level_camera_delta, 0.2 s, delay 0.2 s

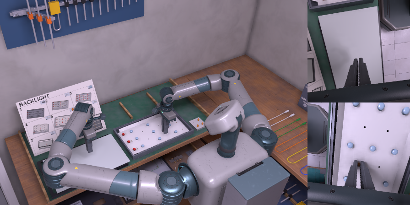R 95 1358 1382, 0 100 0, -52 0 85, 9. L -294 1266 1145, 0 100 1, 52 1 -85, 4. Base. Camera 1393, 1 64 77, 100 -2 0

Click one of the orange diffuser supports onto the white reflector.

R501497501500500500491 L500500501500500500503 B500500500
